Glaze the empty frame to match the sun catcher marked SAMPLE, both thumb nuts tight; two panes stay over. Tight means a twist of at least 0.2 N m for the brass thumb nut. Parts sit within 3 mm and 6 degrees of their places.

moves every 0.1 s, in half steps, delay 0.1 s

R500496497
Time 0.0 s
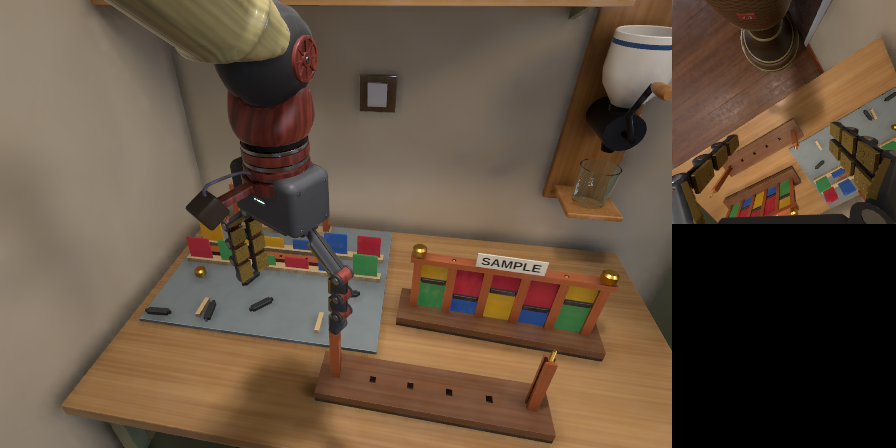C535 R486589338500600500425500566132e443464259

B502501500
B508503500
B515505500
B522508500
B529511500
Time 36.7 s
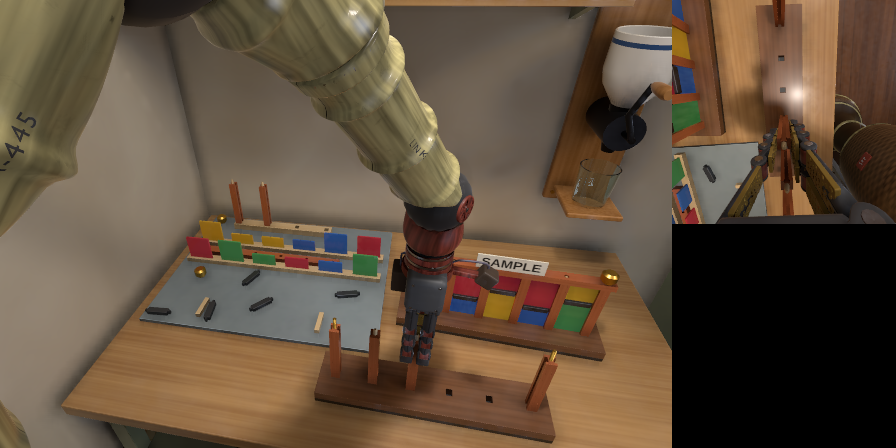C535 R529636357499600499479499402017e476495304

hold
hold
hold
hold
hold
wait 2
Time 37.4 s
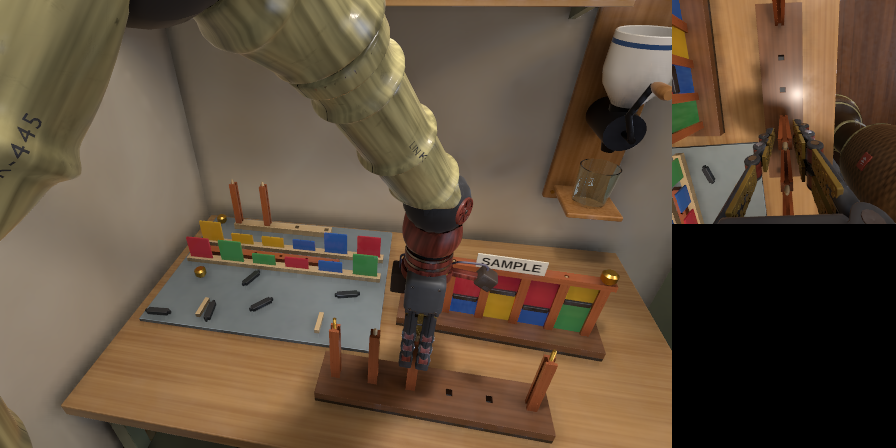C535 R529637357499600499479499402030e476495304

hold
hold
hold
hold
hold
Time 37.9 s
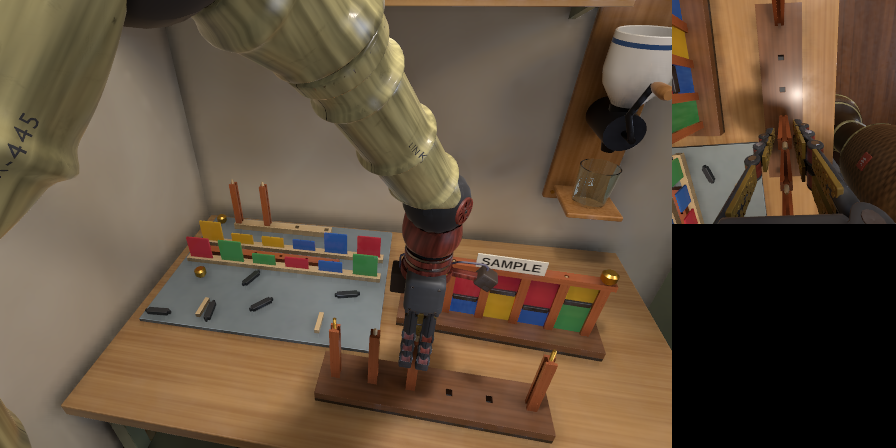C535 R529637357499600499479499402029e476495304

hold
hold
hold
hold
R500482497
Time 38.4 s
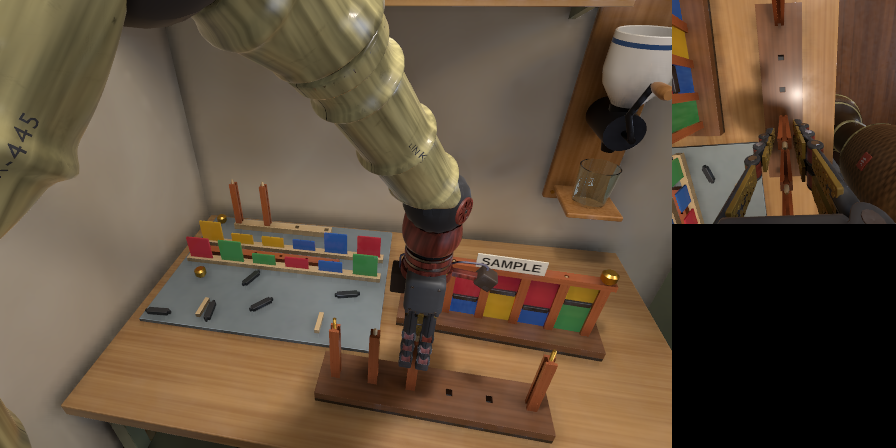C535 R529637357499600499479499402029e476495304

R500462497
R500430500
R495408503500500500505
R482404527
R465418554
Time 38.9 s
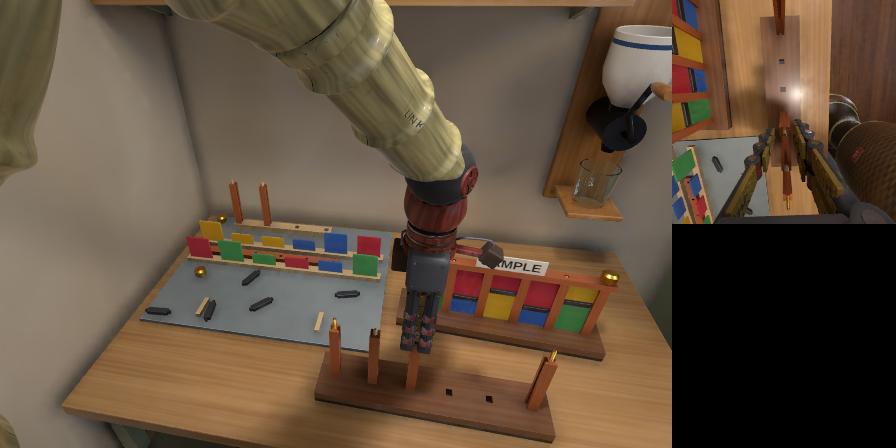C535 R529624358500600499479499402029e471490299

R445446585500500500500
R433474606503500500500
R427494615
R427502615504498502500
R425504613
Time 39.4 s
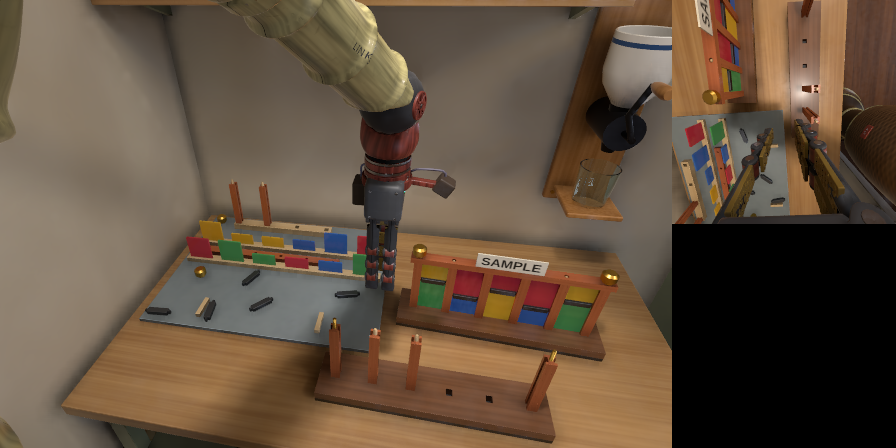C535 R515612380500600500479500402034e465489305

R426502610
R425502613506500501500
R426504613
R425506613
R427504615506500501500
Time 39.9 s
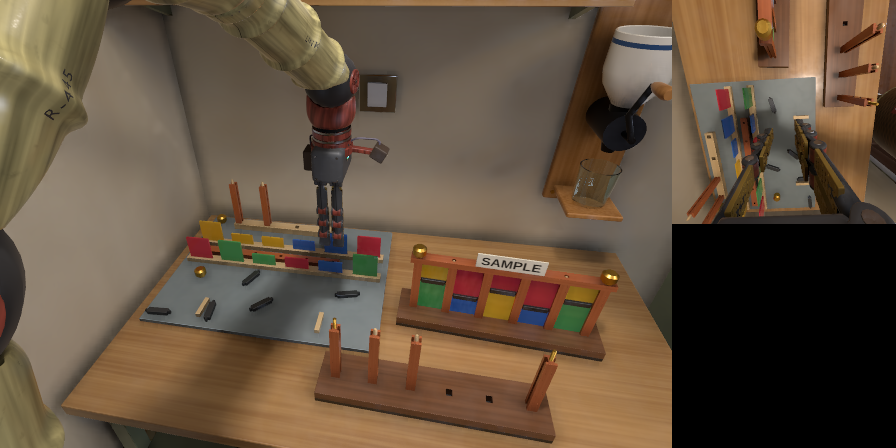C535 R495613411500600501480501402034e462496322

R428504614
R427504612506498501500
R425504613
R425504613506500501500
R425504613506500501500
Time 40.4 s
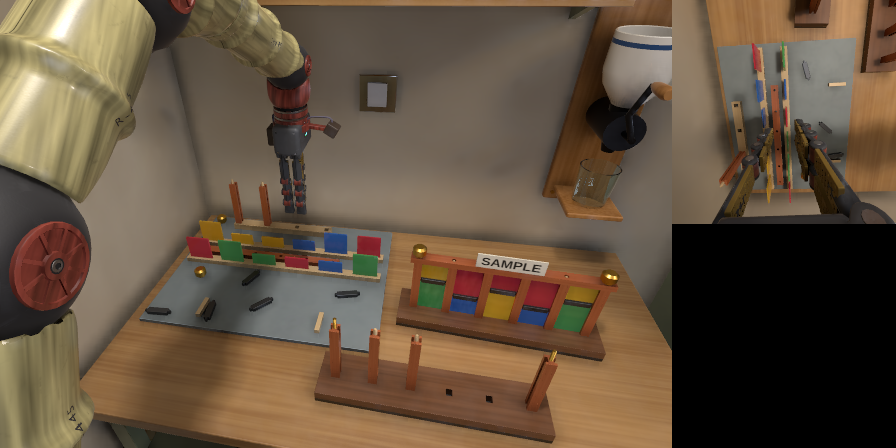C535 R476615441500600503480503402034e456507342

R427504612
R429504611504498499500
R431506604
R441506590506500501500
R453506569506500501500
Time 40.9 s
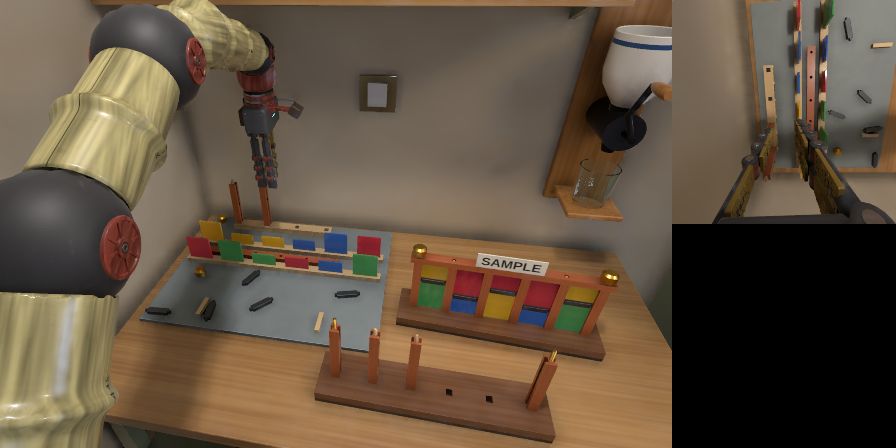C535 R457616471501600505481505402034e449529364

R473512538
R491518511
R500512497
hold
hold
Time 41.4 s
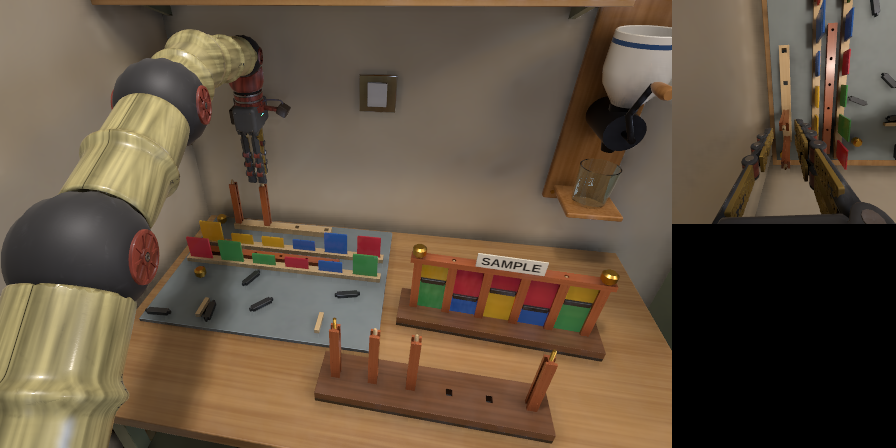C535 R450620482500600507481507402034e446541371

hold
hold
hold
R500496493
R500494490
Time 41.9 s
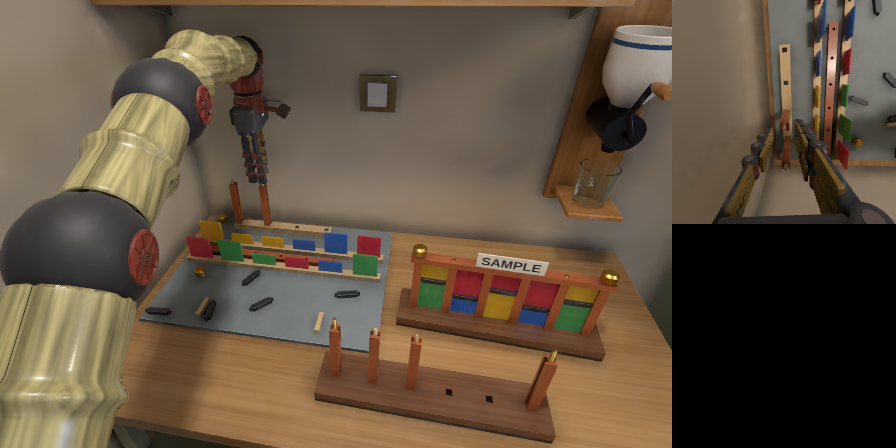C535 R450620482500600507481507402034e446541371

hold
hold
hold
R500504497
R500512497
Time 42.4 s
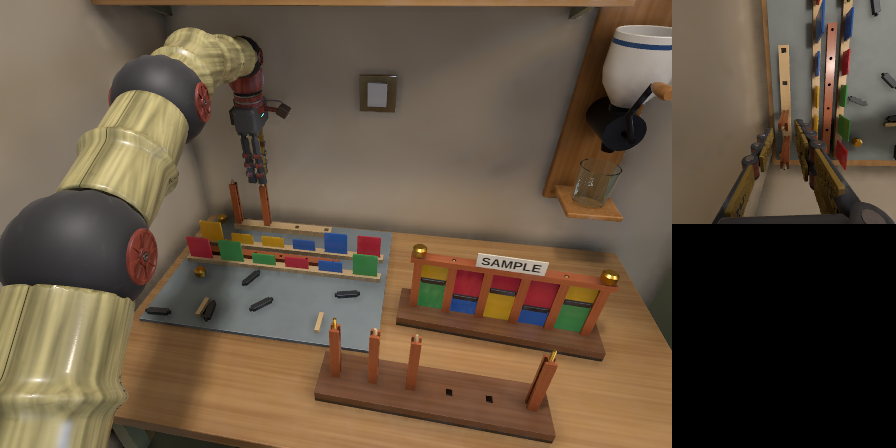C535 R450620481500600507481507402034e446540371

R500524497497500500500
R500530497
R500534497497500500500
R499530496
R499530496498500501500
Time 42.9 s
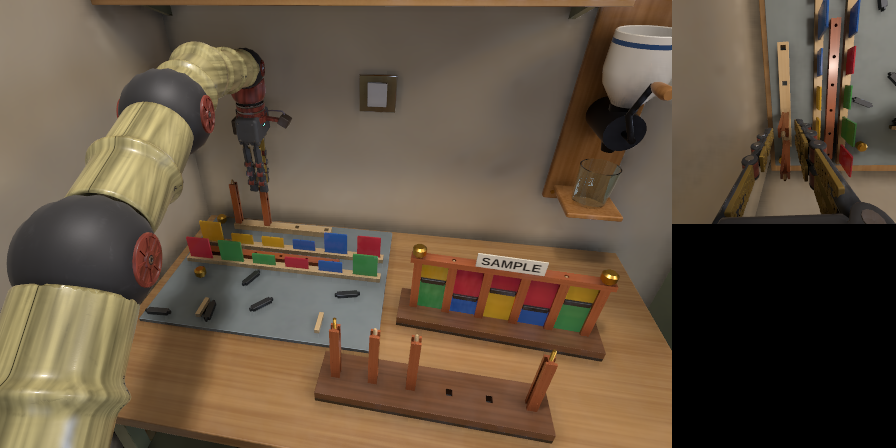C535 R451627482500600505481505402034e446545373

R499526496498500501475
R501522494
R500516493
R500506493500500500500
hold
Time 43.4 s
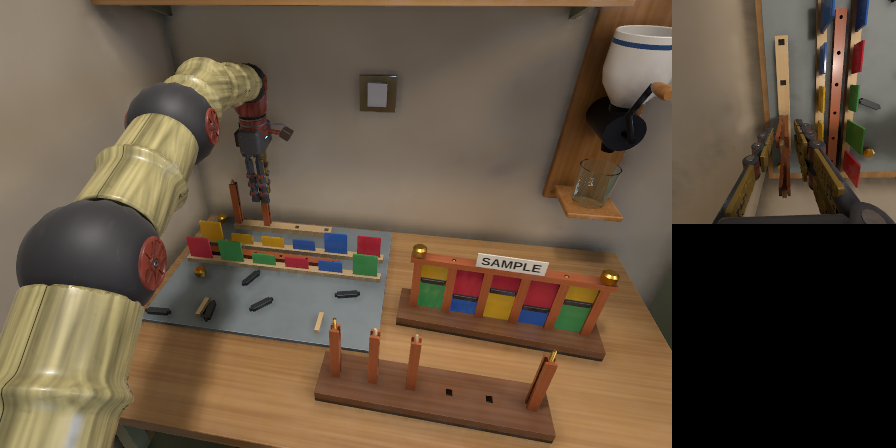C535 R451635482500600504481503402030e446549374

hold
hold
hold
hold
R499484496
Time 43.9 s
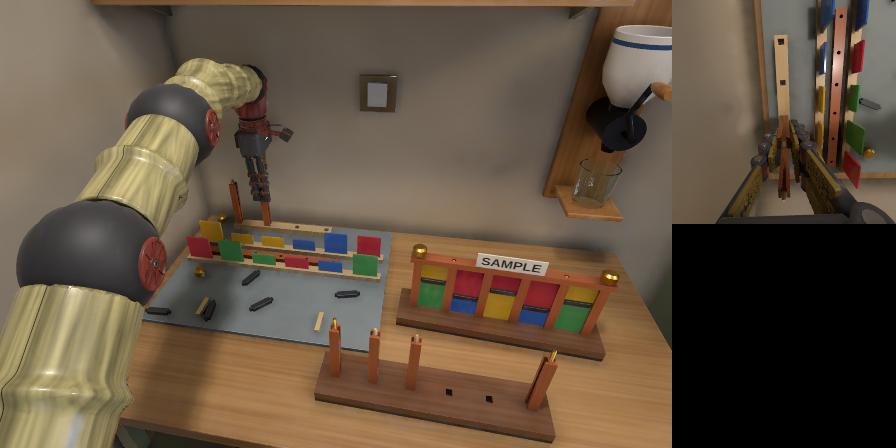C535 R451635482500600503481503402017e446549375

R499470496
R501448494
R505438489
R524438464e511458485
R543450436e519424465
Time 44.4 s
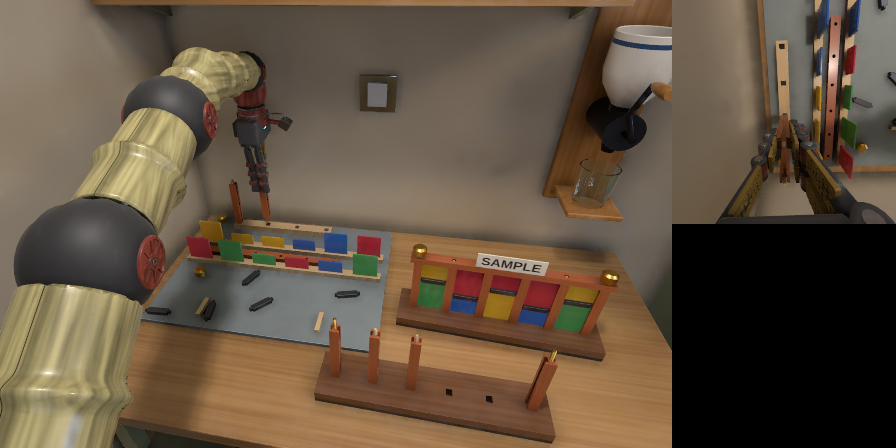C535 R451626482500600504481503402017e446545373

R563462412
R575482394497500500500
R580494388
R580496388
R581494389497502500500
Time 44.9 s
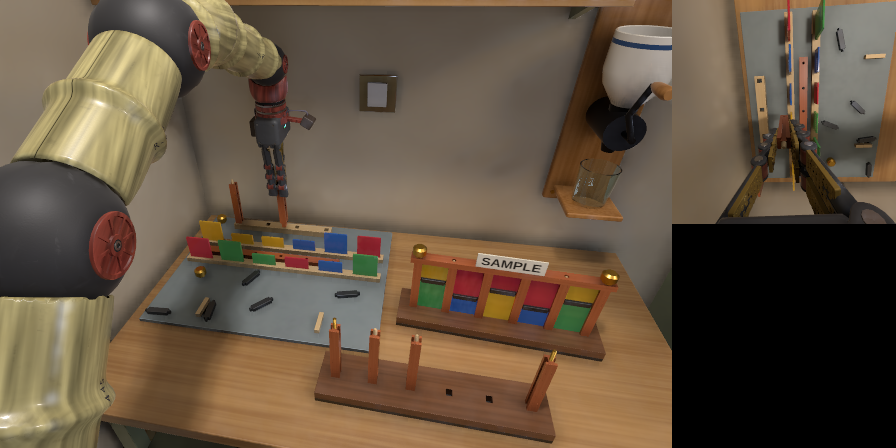C535 R467619459500600504481504402017e453519356

R582494387
R582494387
R582496387
R583496388496500498500
R583496388
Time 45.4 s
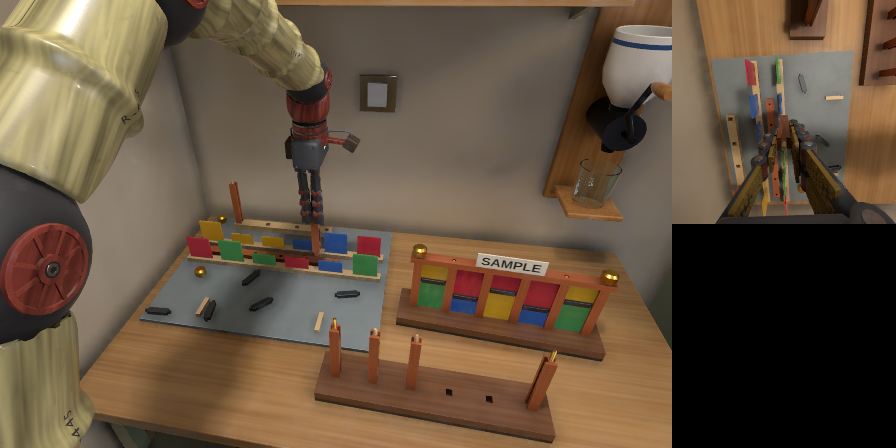C535 R489619430500600503480503402017e462503336

R581496389
R580494388497500500500
R582494387
R583494388
R583496388497502500500
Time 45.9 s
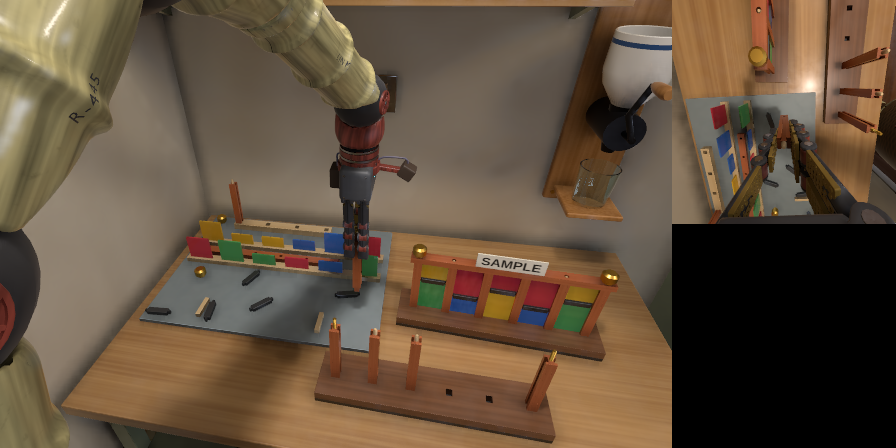C535 R510619401500600502480502402017e468495319

R583496388
R583496388
R583496388496500498500
R582498391
R579502393
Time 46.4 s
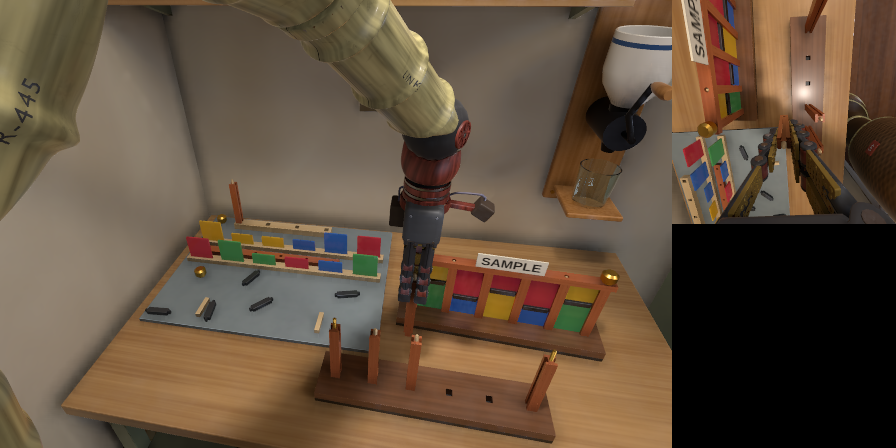C535 R532619371500600502479502402017e473491305

R562520418
R539544451
R517550479
R505538494
R499518498
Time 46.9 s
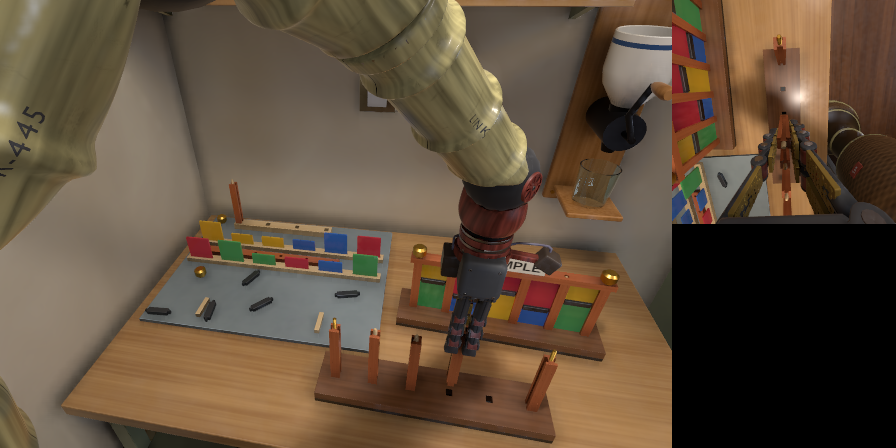C535 R545627353500600501479501402017e480493301

hold
R499496498
Re516496513
hold
hold
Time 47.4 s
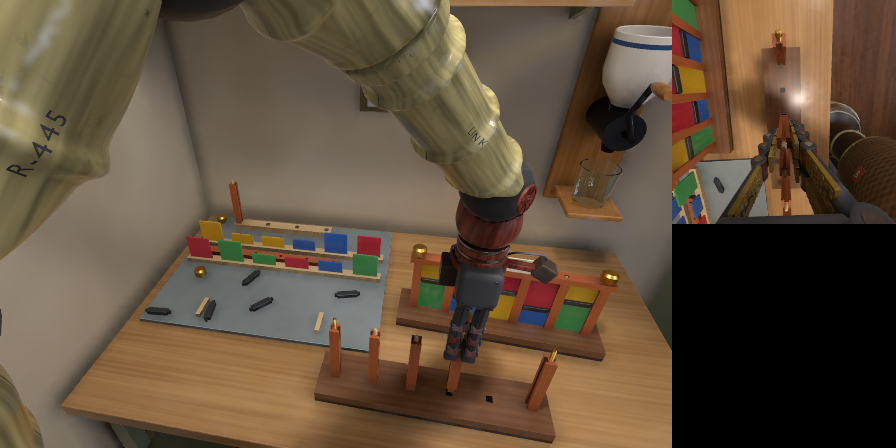C535 R545629353501600500479500402017e482494302

hold
hold
hold
R497496500
hold
hold
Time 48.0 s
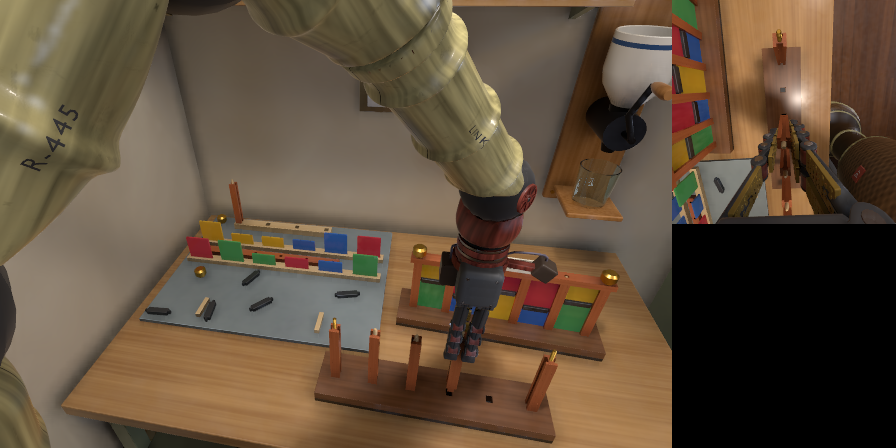C535 R545629354501600500479500402017e482493302

R499504498501500502500
R499510498
R499514498501500502500
R499514498
R499514498
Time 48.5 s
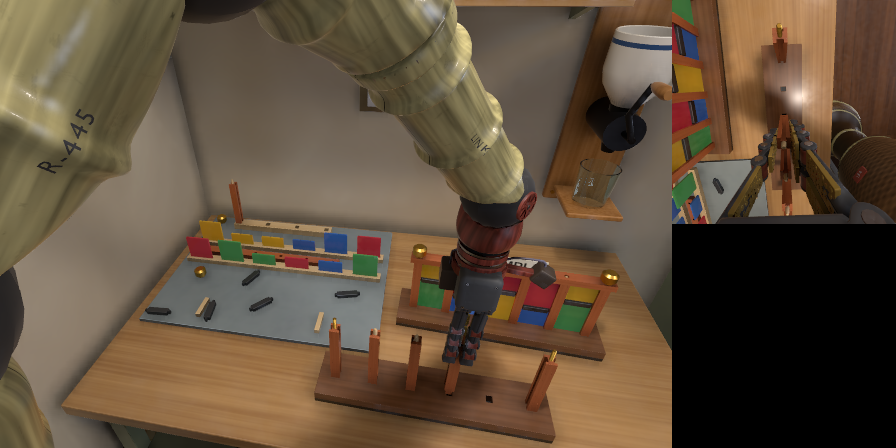C535 R545632354499600501479501402017e483494303

R499520498
R499526498
R498530497
R495530496
hold
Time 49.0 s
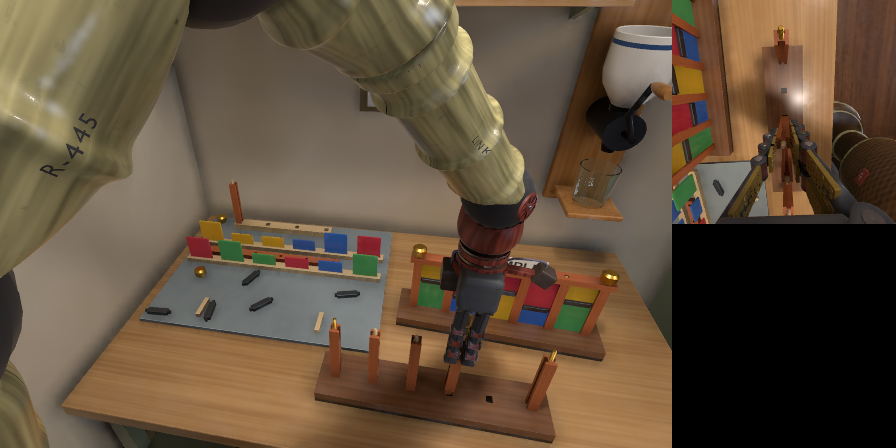C535 R546632354500600501479501402018e484495304

hold
hold
R492516496
R492508496
R495502496
R495496496
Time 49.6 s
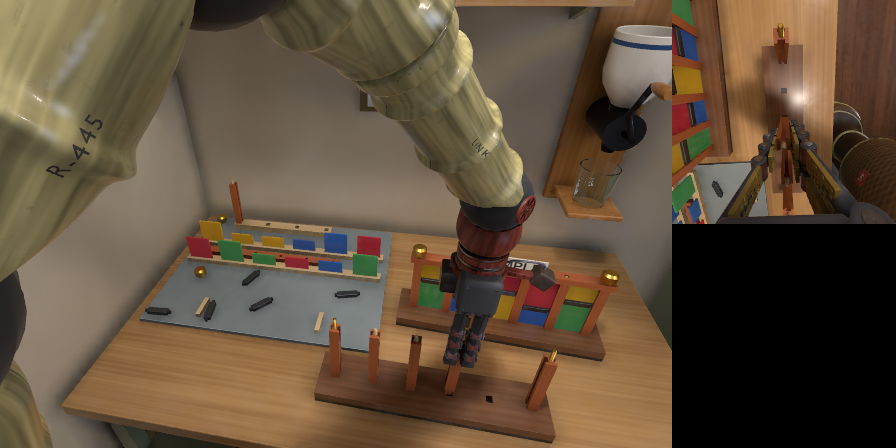C535 R546633354500600501479501402017e484495304

R495494496
hold
hold
hold
R498494497500500497500
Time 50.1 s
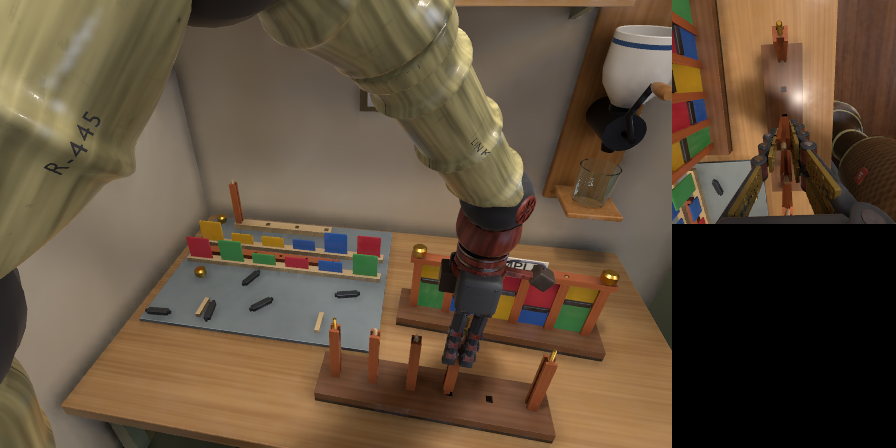C535 R545633354499600501479501402017e484495303

R499494496501500494500
R499500496
R498506497500500497500
R499512498
R499514498
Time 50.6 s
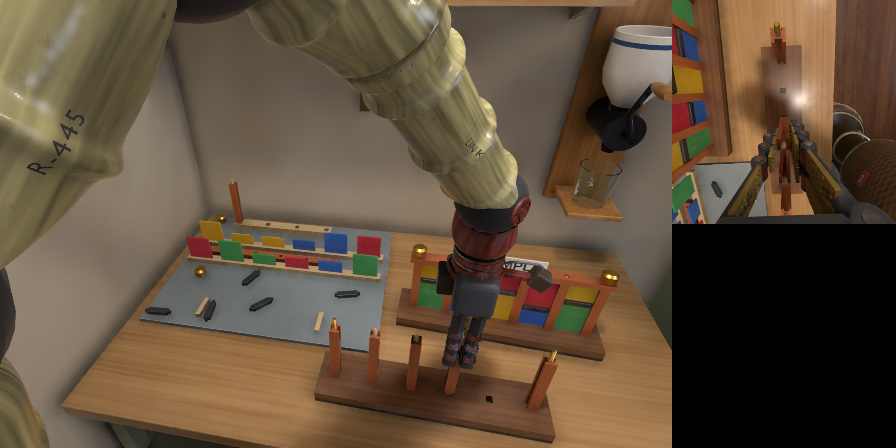C535 R545633353502600501479502402017e483494303

R499516498
R499512498
hold
hold
R498500497500500500512
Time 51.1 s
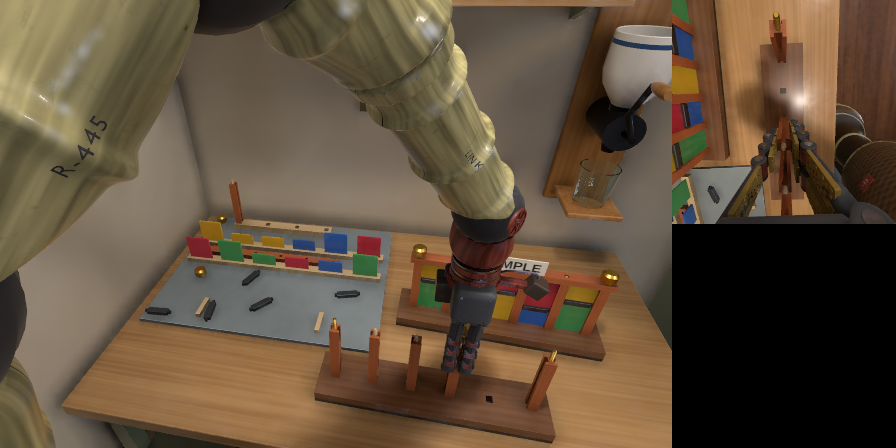C535 R545637353502600501479502402017e484496304

hold
hold
hold
hold
hold
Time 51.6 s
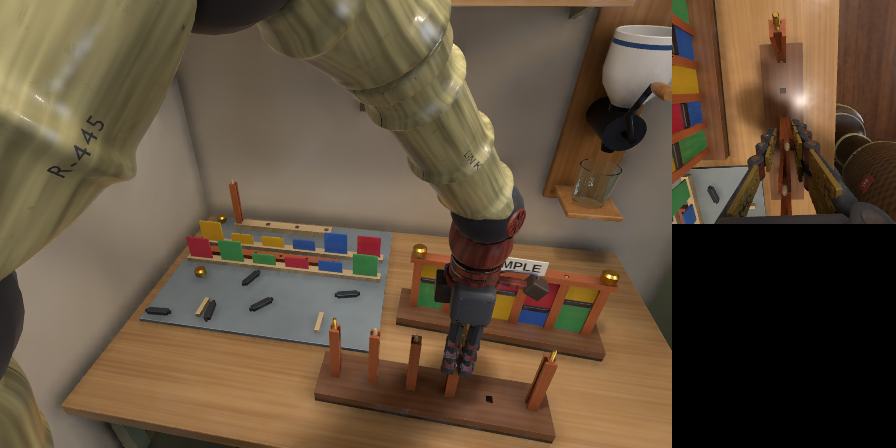C535 R545637353502600501479502402027e484496304

hold
hold
hold
hold
hold
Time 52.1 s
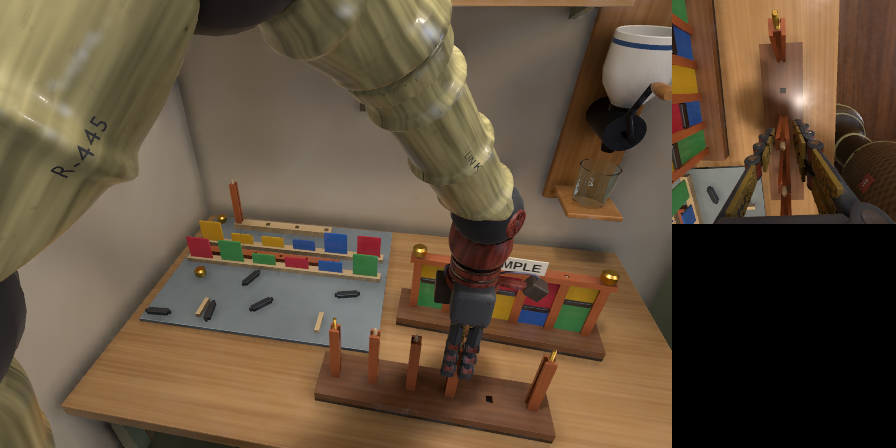C535 R545637353502600501479502402029e484496304

hold
hold
hold
hold
hold
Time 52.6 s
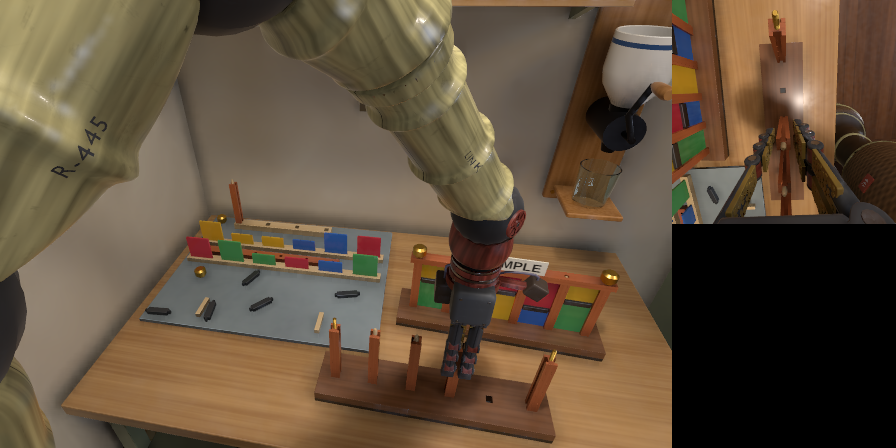C535 R545637353502600501479502402029e484496304

hold
R499482498
R499462498
R500432500
R497410502500500500505
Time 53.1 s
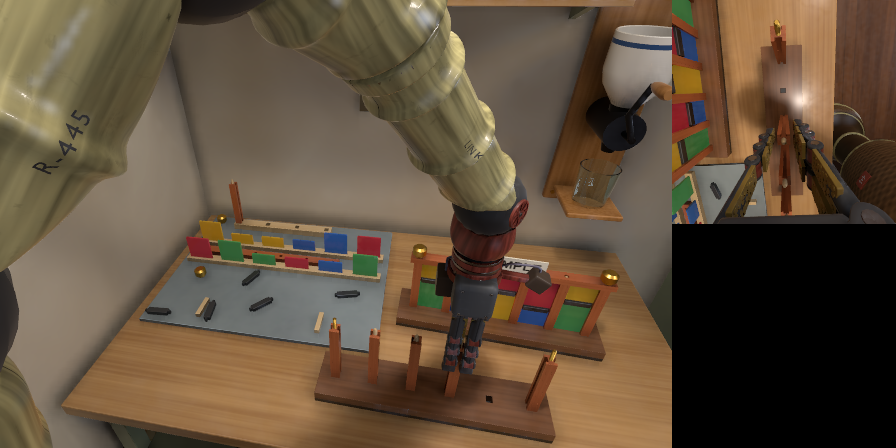C535 R545632353502600501479502402029e482494303

R479402522
R456414548
R432444577
R417472595
R410492602501500502500
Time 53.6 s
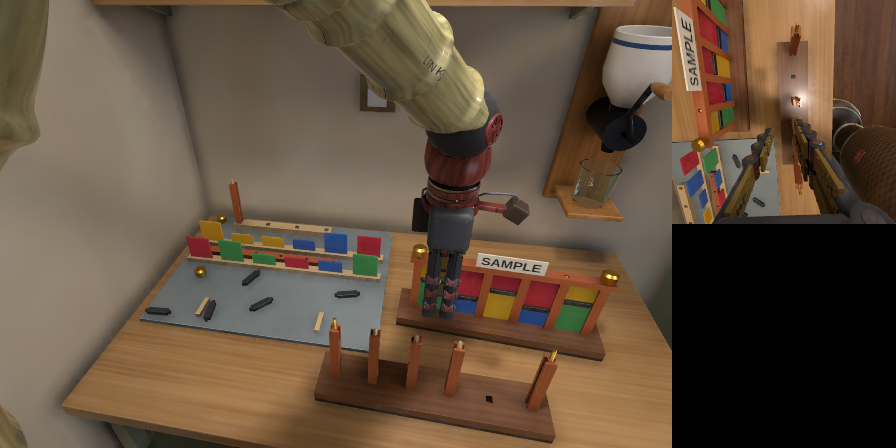C535 R535613365503600501479502402034e472488299

R410500602
R409502600504498502500
R409502600
R409502600
R409504600504500502500
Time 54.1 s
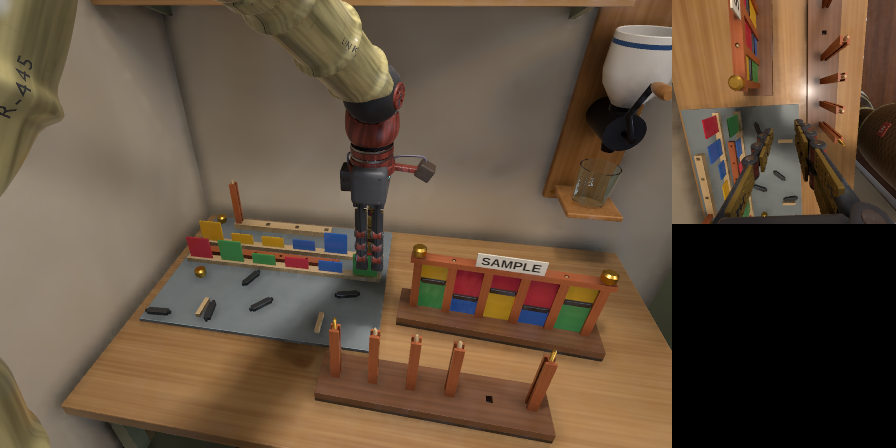C535 R511613393503600502480502402034e466490311

R411504599
R411502599
R410502602504498502500
R409504600
R409504600504500502500
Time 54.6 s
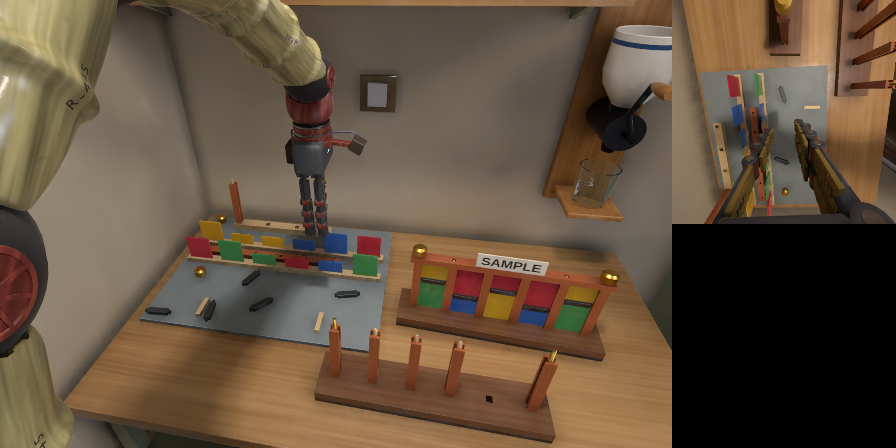C535 R487614420502600503480503402034e460496326

R409502600504500502500
R409502600
R412502601504500502500
R412504601
R410504602504498502500
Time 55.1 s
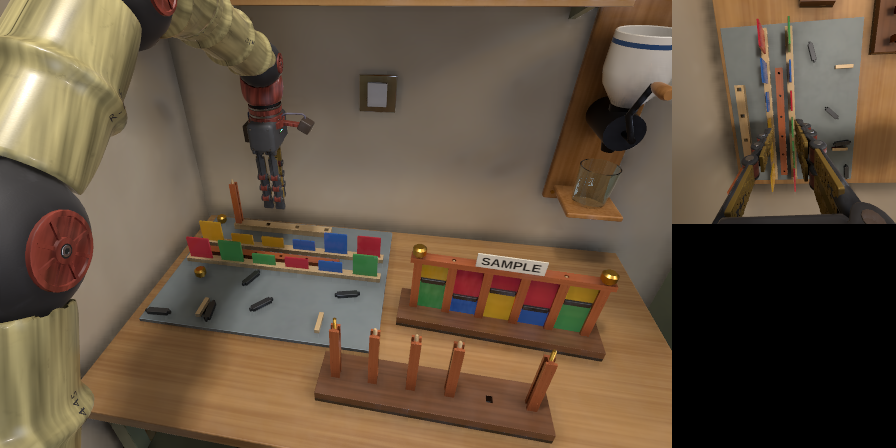C535 R464615447502600504480504402034e452507344

R409504600504498502500
R411502599
R415502594504500502500
R420502588
R431502575506500501500
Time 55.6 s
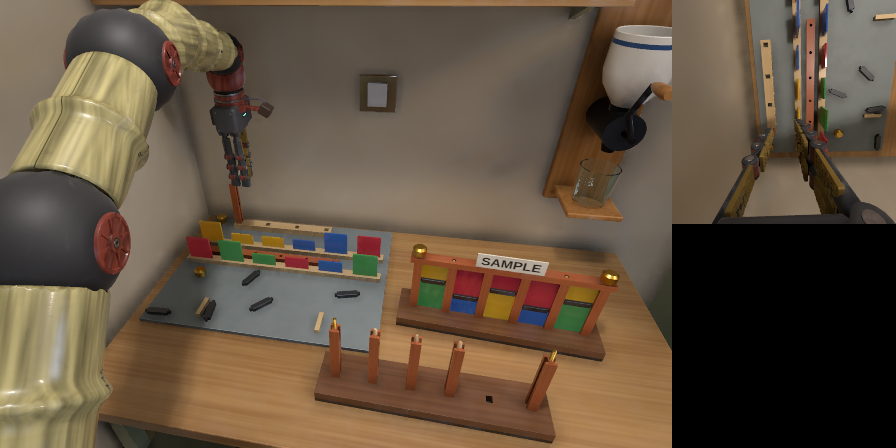C535 R441616474501600505481505402034e442527364

R443504562
R463510538
R486518512
R498514497
hold
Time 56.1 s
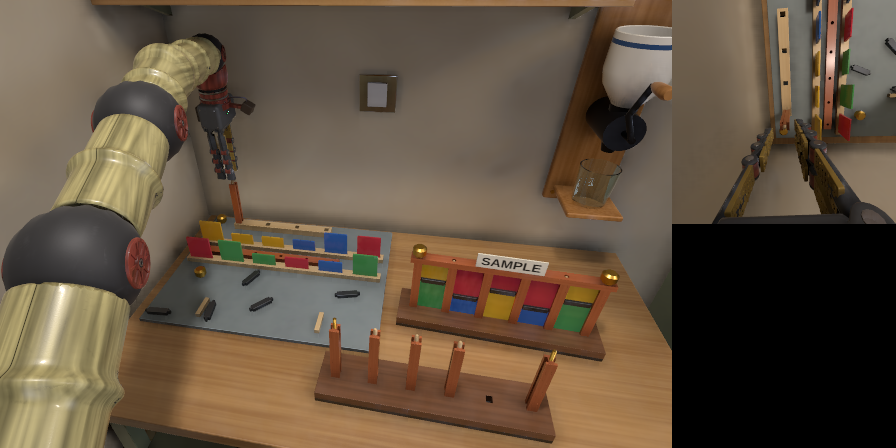C535 R430620486501600506481506402034e436548375

R500498493
hold
hold
hold
R501496492
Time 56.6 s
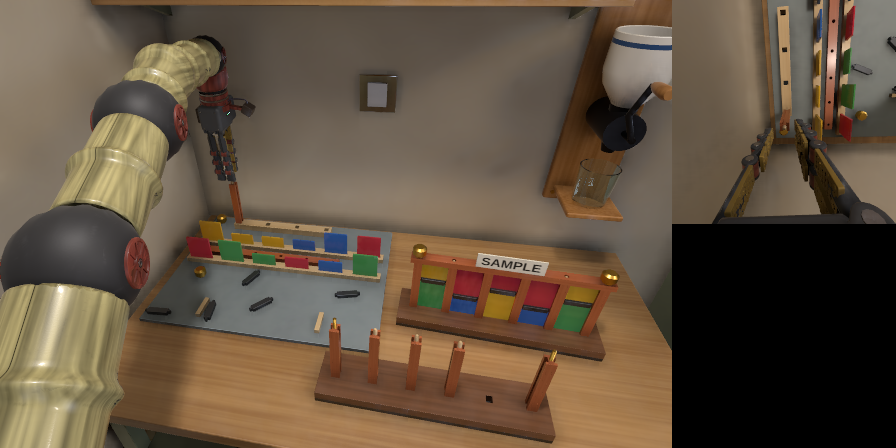C535 R430620486500600507481507402034e436548375

R502496489
R502496489
hold
hold
hold
R501508494498498501500
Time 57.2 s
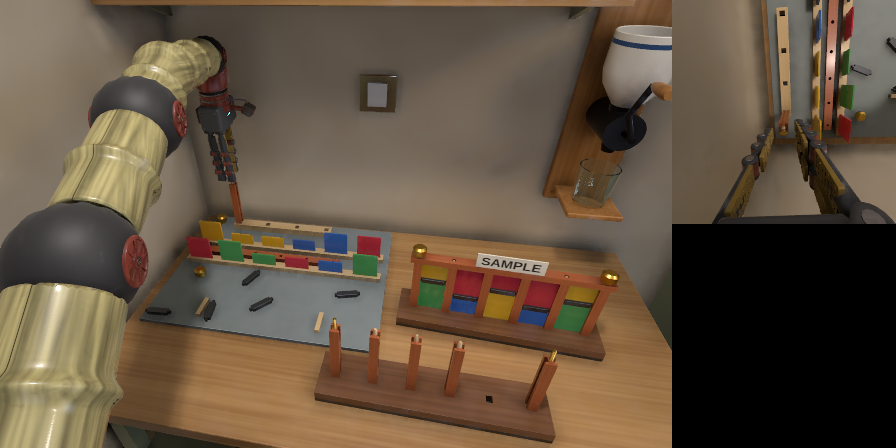C535 R430620485500600507481507402034e436547375

R501520494
R501534494498500501500
R501538494497500500500
R501540494497500500500
R500538493497500500475
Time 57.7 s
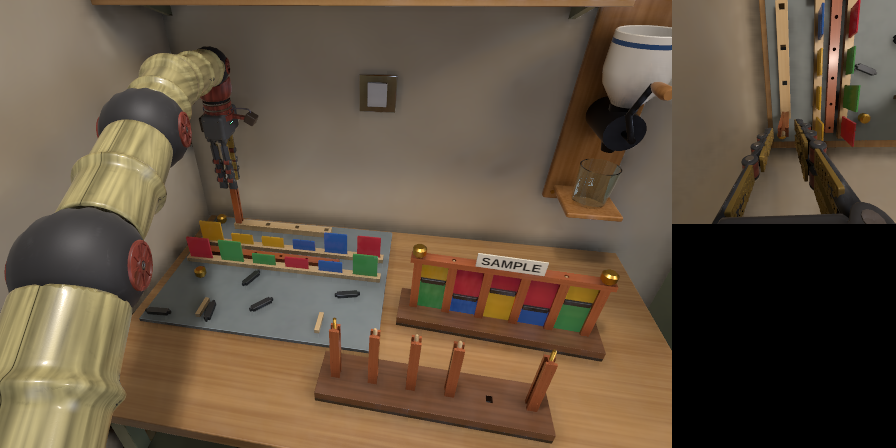C535 R431627486500600505481505402034e436552376

R500530493
R500522490498500501500
R501510492
hold
hold
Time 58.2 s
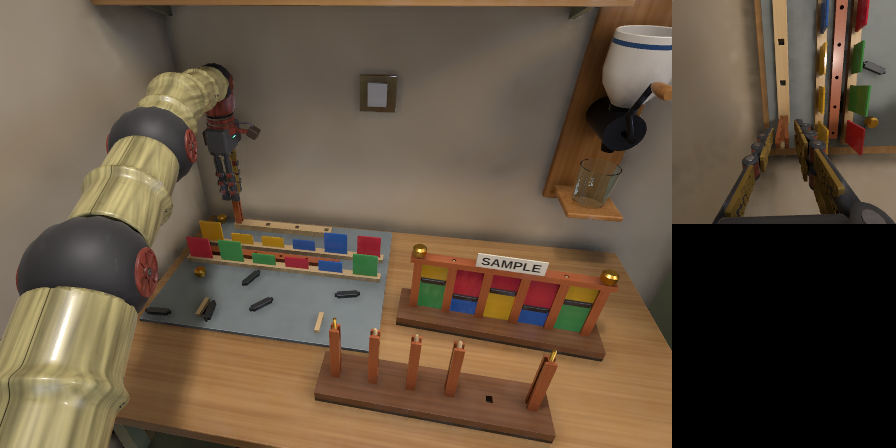C535 R431635486500600503481502402031e436558378

hold
hold
hold
hold
hold
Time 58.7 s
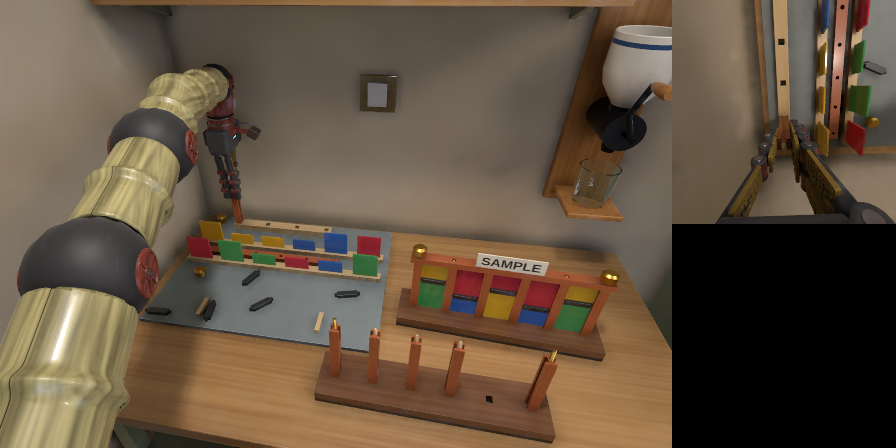C535 R431635486500600503481503402017e436558378

R499496491
hold
hold
R500496490
hold
R501494492
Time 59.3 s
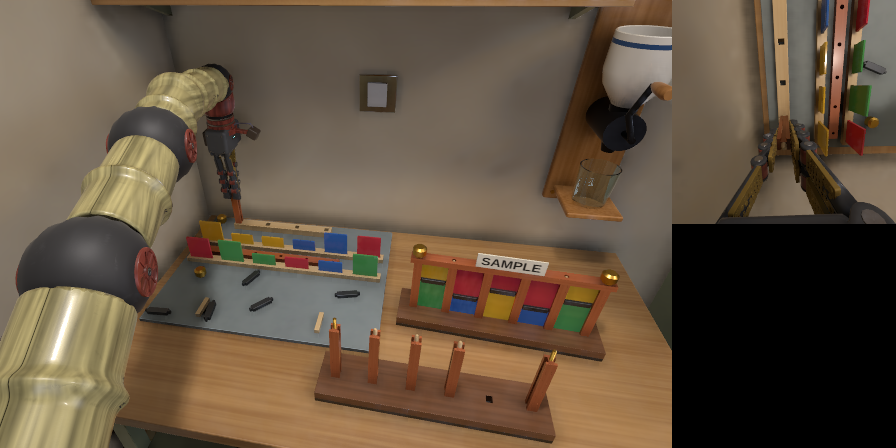C535 R430635486500600503481503402017e436557378

R501482492
R501468492
R500448490
R504436488
R518440473
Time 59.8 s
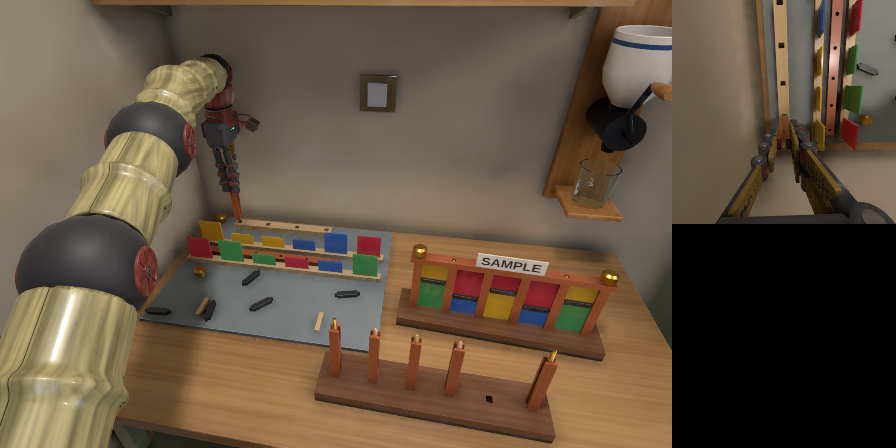C535 R431628486499600503481503402017e436556378

R533456457
R544464447
R552466439
R570474422
R587480408
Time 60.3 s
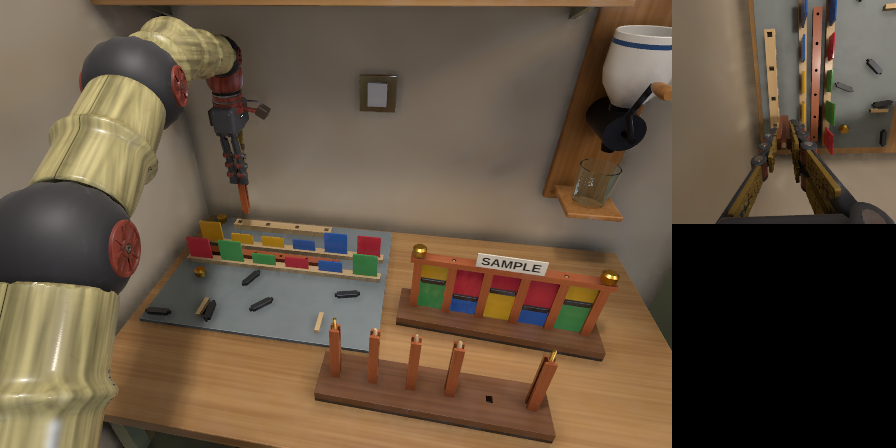C535 R441618474499600503481503402017e441534368

R594478400497502500500
R594478397
R595478399
R595480399
R595480399
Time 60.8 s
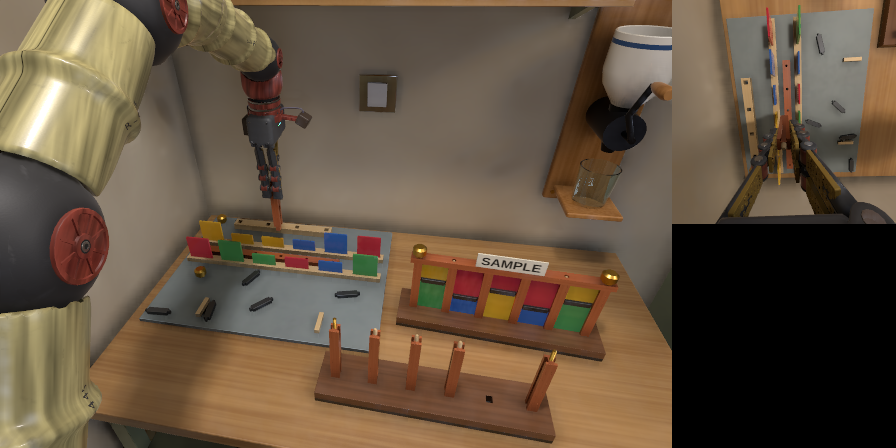C535 R466614448499600503481503402017e451511349

R594480397
R595478399
R597478398
R595480399
R595480399496502498500
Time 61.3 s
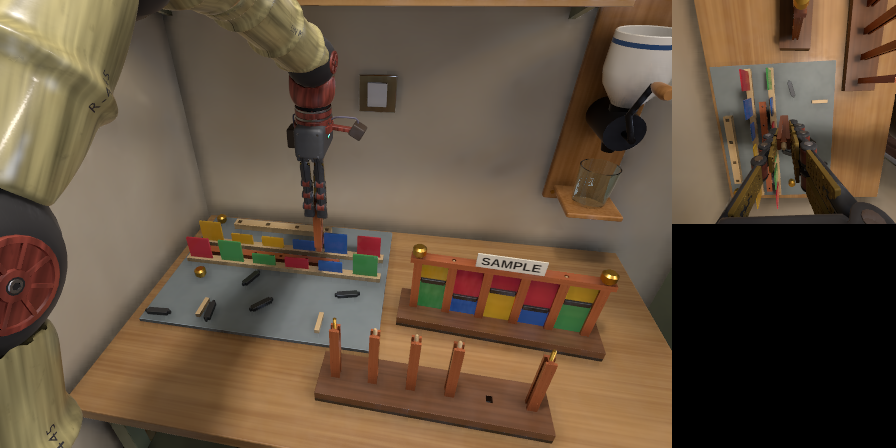C535 R491609422499600503481503402017e460498330

R596480401
R596478401
R595480399497500500500
R597480398
R598480400
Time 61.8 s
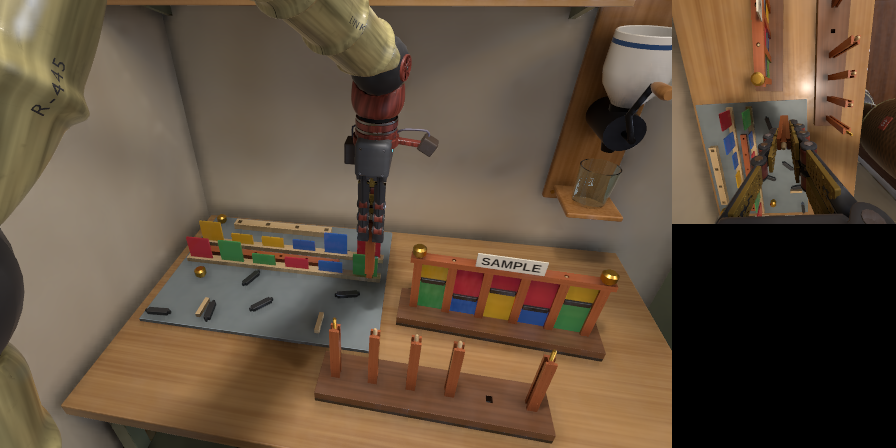C535 R516605396499600502480502402017e467491314

R596480401
R596480401
R598482400496500498500
R598482400
R596494401
